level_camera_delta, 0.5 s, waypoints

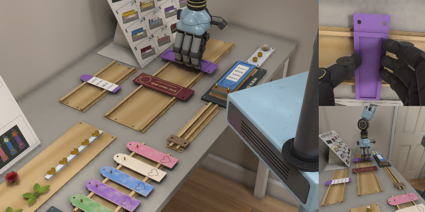R 108 810 1355, 0 100 0, -54 0 -84, 33, tips 0 -29 176, 30 27 178, 0 27 178, -30 27 178. Camera 853, 0 60 80, 100 1 0

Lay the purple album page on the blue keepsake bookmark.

R522463475500539499485t500511497i500495498m500495498r500495498
